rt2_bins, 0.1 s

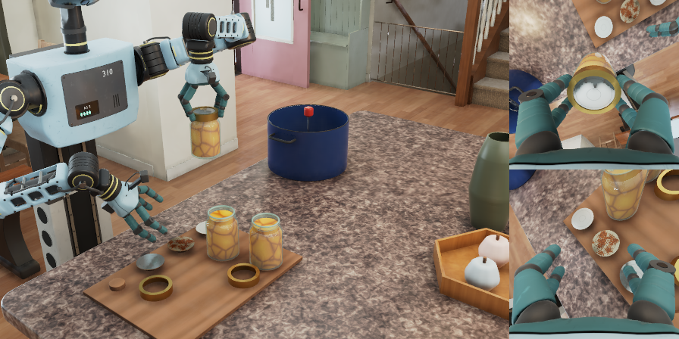R 434 -99 105, 24 64 -73, 76 -59 -27, 92, tips 18 -54 131, 19 54 131, -19 54 132, -19 -55 131. L 398 125 305, 0 0 -100, -48 -88 1, 57, tips 19 37 131, 19 -37 131, -19 -37 131, -19 37 131. Base. Camera 1426 -877 808, -59 69 -42, 76 64 -2

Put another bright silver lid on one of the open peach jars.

0 134 122 126 117 131 110 44 128 128 128 128 128 128 128 128 128 128 128 128 132 146 128 128 128 166 157 128 128 128 128 128 129 128 128 129 128 128 129 128 128 128
